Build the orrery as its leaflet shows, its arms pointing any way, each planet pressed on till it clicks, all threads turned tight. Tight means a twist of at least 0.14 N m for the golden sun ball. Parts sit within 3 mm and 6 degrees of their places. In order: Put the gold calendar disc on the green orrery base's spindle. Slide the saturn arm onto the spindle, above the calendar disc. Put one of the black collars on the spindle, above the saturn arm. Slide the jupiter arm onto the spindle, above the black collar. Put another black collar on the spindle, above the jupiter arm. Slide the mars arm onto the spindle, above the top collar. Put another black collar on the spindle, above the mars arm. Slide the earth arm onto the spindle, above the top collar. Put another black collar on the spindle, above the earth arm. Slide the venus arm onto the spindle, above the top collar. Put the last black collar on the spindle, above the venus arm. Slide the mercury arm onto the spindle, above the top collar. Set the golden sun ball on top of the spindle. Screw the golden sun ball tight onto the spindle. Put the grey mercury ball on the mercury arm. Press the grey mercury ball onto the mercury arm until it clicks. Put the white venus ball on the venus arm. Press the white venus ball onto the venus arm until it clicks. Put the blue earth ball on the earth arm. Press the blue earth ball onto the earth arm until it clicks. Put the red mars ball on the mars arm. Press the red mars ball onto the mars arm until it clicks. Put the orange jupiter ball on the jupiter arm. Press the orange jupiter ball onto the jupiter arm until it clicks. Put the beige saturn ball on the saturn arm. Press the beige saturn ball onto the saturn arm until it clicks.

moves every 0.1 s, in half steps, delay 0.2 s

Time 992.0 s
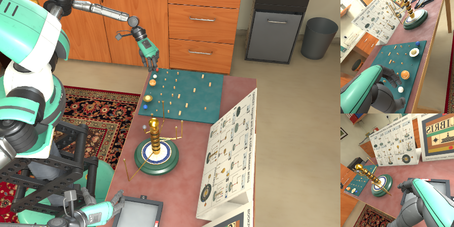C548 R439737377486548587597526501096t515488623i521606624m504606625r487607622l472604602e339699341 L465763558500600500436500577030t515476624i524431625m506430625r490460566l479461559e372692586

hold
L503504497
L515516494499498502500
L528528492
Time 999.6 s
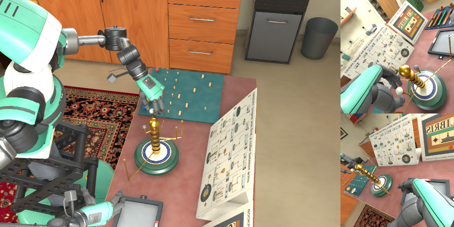C548 R439737377486548587597526501096t515488623i521606624m504606625r487607622l472604602e339700341 L475725455500600500423500564023t515473624i524435625m506434625r490459563l478460557e434711545

L500502500i499505500
L500508500t500496500i499505500m500505500
Lt500496500i500505500m500505500
L500506500t500496500i500505500m500505500
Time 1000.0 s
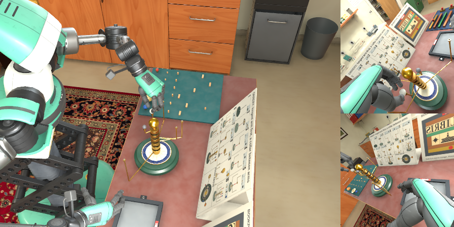C548 R439737377486548587597526501096t515488623i521606624m504606625r487607622l472604602e339700341 L475722455500600500423500564014t515468624i524440625m506439625r490459566l479461559e435710545

L499508504493500499500t500496500i500505500m500505500
L499512514483500499500t500496500i500505500m500505500
L498514519481500498500t500496500i500505500m500502500
L498516512t500496499i499502499m500501499
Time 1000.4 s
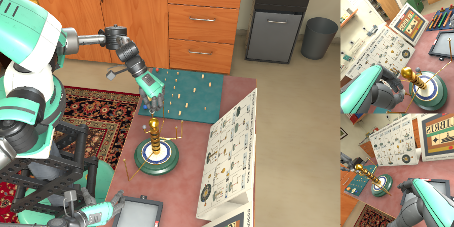C548 R439737377486548587597526501096t515488623i521606624m504606625r487607622l472604602e339700341 L475723455501600497423503564003t515464624i524446626m506445625r490459566l479461559e432713548

L500516500497500500500t500494497i499502498m500502498r500500497l500499498
L501518498
L501520498t500495498l501500497
L501524498r500500497l501500498
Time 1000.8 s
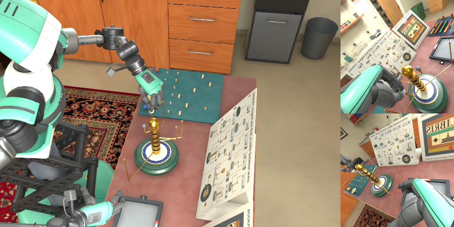C548 R438737377486548587597526501096t515488623i521606624m504606625r487607622l472604602e339700341 L475725457502599490423508564000t515462624i523448625m506446625r490459565l479461558e430715550

L500524497l500499498
hold
hold
hold
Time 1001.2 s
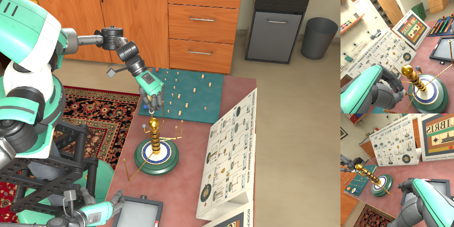C548 R438737377486548587597526501096t515488623i521606624m504606625r487607622l472604602e339700341 L475725457503599489423509564001t515462623i524447625m506445624r490459562l479460556e430716550

L501526498
hold
L501528498
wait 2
L500516500
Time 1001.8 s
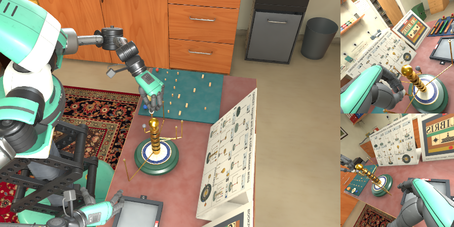C548 R438737377486548587597526501096t515488623i521606624m504606625r487607622l472604602e339700341 L475725457503599489423509564001t515462623i524447625m506445624r490459561l478460555e430716550

L500508500t500496499
L500506500t500499500i500501500m500501500
L501502498t500501500i500499500m500500499
L502494491512500502500t500502500m500499500
L501482486522500502500t500500499i500501500m500500499
